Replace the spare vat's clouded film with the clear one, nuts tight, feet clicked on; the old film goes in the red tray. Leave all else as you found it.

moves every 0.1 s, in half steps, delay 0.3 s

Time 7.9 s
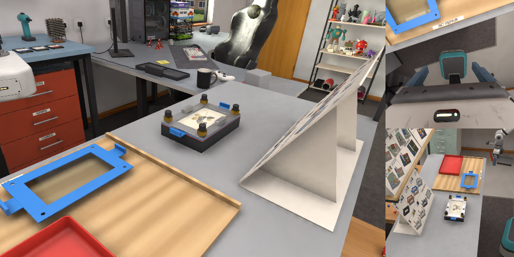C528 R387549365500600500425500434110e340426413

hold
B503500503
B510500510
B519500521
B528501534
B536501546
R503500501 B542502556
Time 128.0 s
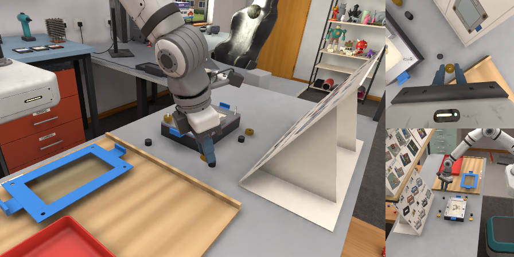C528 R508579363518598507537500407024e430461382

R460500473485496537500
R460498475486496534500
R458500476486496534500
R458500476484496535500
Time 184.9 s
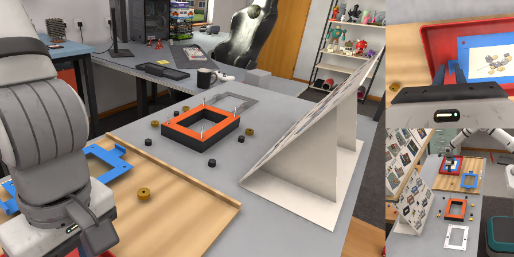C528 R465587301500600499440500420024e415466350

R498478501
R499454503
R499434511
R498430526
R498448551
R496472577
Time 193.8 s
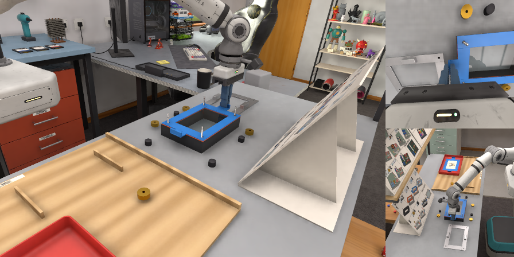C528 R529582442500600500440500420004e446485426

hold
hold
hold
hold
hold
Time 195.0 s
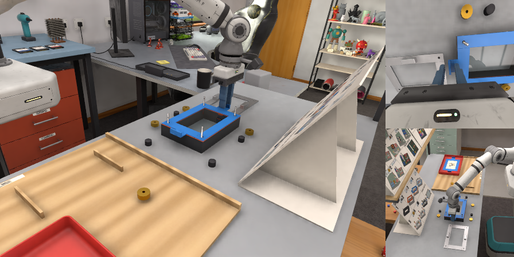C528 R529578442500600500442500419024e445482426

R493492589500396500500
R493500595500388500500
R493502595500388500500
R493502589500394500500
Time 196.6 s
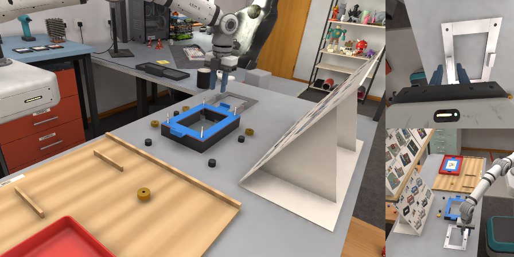C528 R527583480500600500580500440034e444499446

R500534500
R500540500
R500530500
R500516500
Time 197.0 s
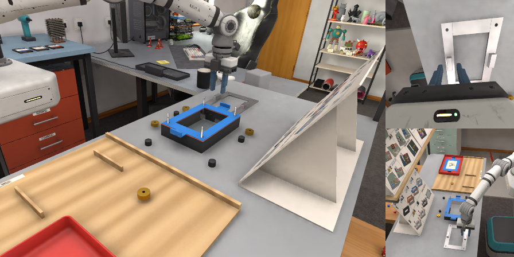C528 R527586480500600500580500440034e445501446

hold
hold
R498498501500500500473
hold
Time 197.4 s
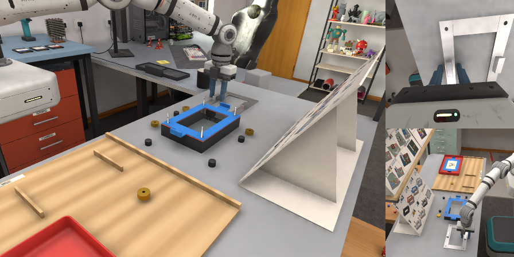C528 R527590480500600500580500440034e445504446

hold
hold
hold
hold
hold
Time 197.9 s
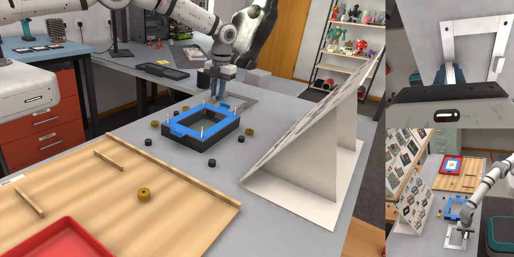C528 R527590480500600500580500440014e445503446

hold
R500476500
R500448500
R502418499
R499406496
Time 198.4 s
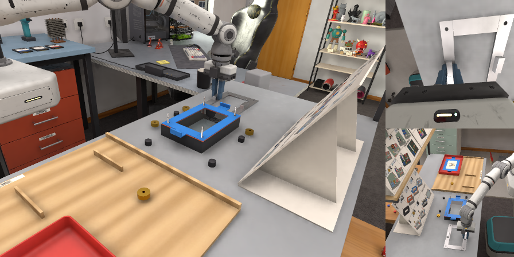C528 R527589480499600500580501440014e445503446

R494416487499500498500
R484438471
R471466444
R461486420
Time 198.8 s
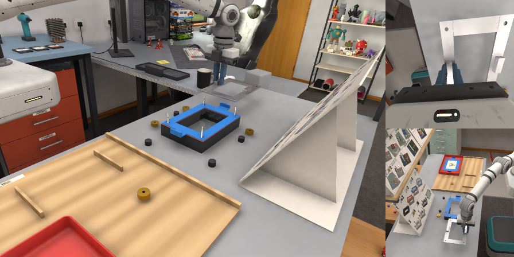C528 R526571478500600500580500440014e443492444

R452496406
R451496402
R449496403
R449496403
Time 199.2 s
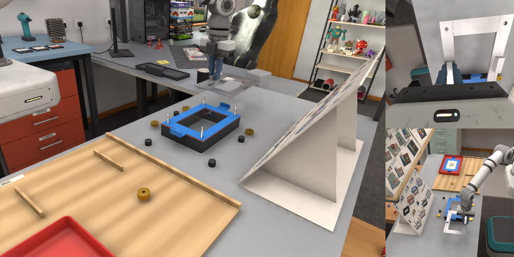C528 R517568462500600501580500440014e437473436

R451498402
R451498402
R454498410
R460498423498502501500
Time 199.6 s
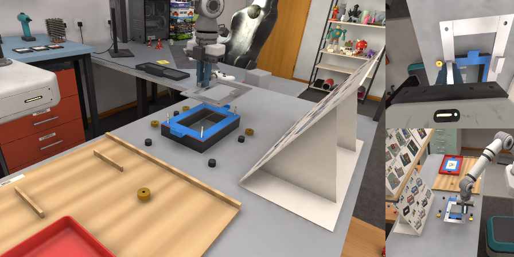C528 R508568444500600501580500440014e431460426

R474506447
R486514471
R494510489
hold
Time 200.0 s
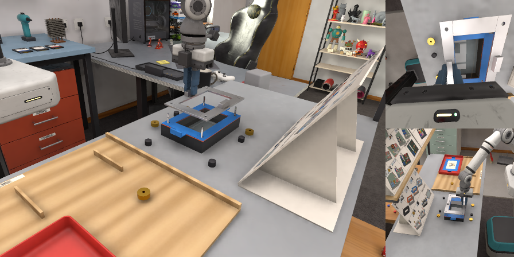C528 R500568428500600500580500440014e427453418

R500498500499500498500
hold
R500498500
hold
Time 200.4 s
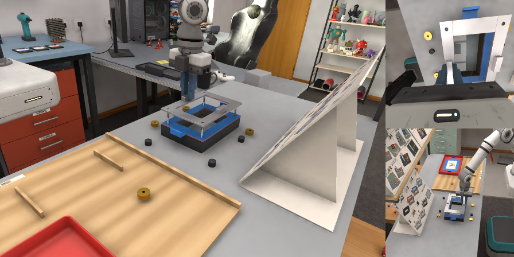C528 R499570426500600500580500440014e427453417

hold
R501508502
R503520503
R503524501
R500520500
hold
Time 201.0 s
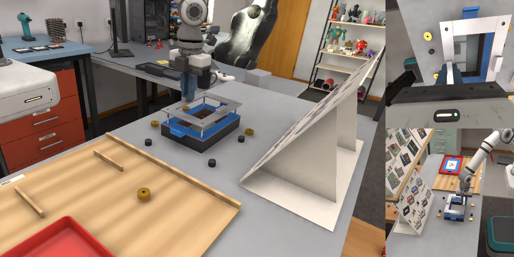C528 R499573426500600500580500440014e428454417

R500502500
R500498500
hold
hold
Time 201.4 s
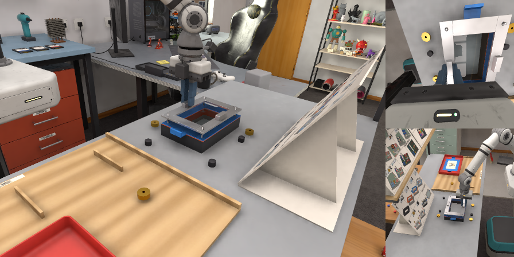C528 R499575426500600500580500440014e429456417

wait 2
R500510500
R500524500
R500526500
R500518500
R500508500
hold
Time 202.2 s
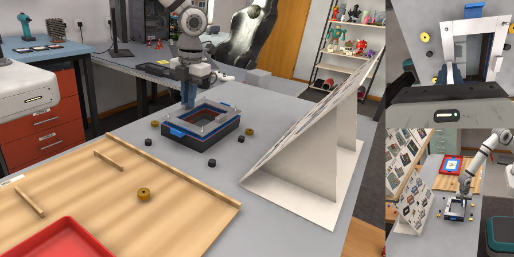C528 R499579426500600500580500440014e431458418

hold
R500506500500500500521
hold
hold
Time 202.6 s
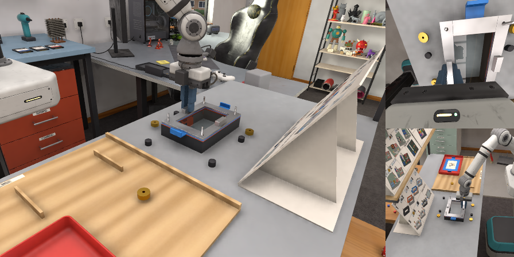C528 R499580426500600500580500440014e431458418

hold
hold
R498498501
hold
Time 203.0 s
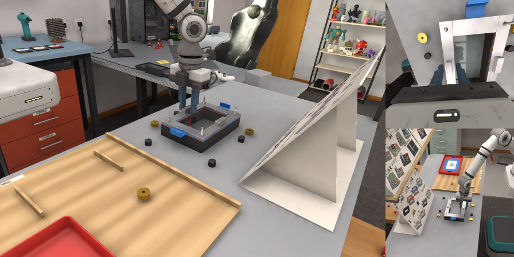C528 R499581426500600500580500440035e431459418

hold
R496478499500496500500
R489458497500486500504
R470454491500464500500
R451466487500440500500
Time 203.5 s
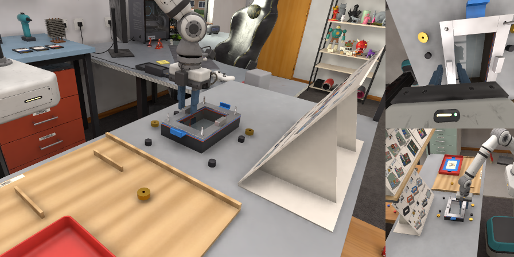C528 R499579426500600500580500441035e431457418

R433482482500418500500
R422494479500404500500
R426504480501410502500
R440512484501424502500
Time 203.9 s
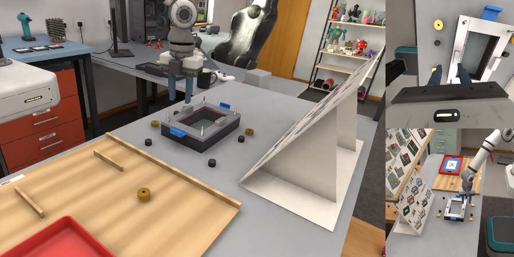C528 R490572424501600500597499477039e422449416

R461534490500450500500
R479552494498472501500
R491552499498488501500
R498540501
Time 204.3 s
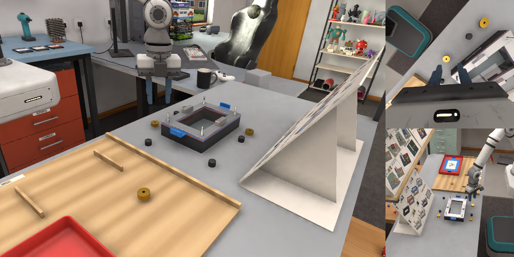C528 R477575421501600501595499531039e418444414

R498520501
R500508500
hold
hold
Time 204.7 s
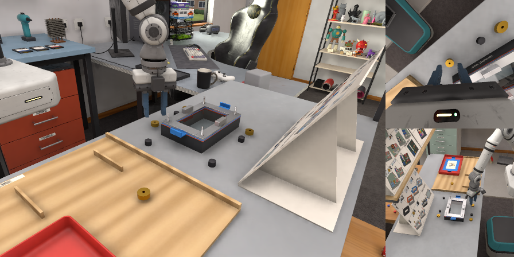C528 R476584421500600500593500536039e422449415

hold
R500516500
R500532500
R500536500
R500528500
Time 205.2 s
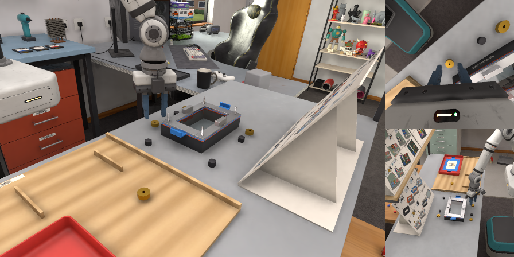C528 R476584421500600500593500536039e423449415

R500516500
R500506500
hold
R500498500500500500475
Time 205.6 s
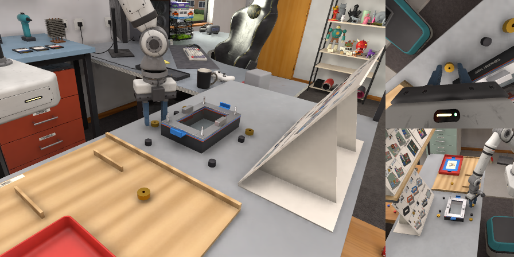C528 R476591421500600500593500536039e427453416

R500500500
R500500500
hold
hold
hold
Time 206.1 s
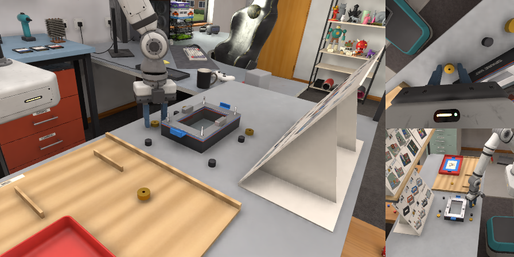C528 R476591421500600500593500536029e427453416

hold
hold
R500476500500482500500
R500450500500462500500
R498422501500444500500
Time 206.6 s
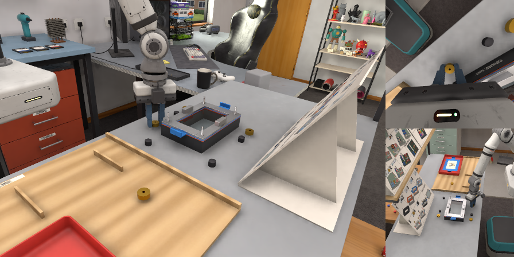C528 R476591421500600500593500536022e427453416

R501412497500432500500
R513422487500430500500
R523444474501432502500
R539470458501434502500
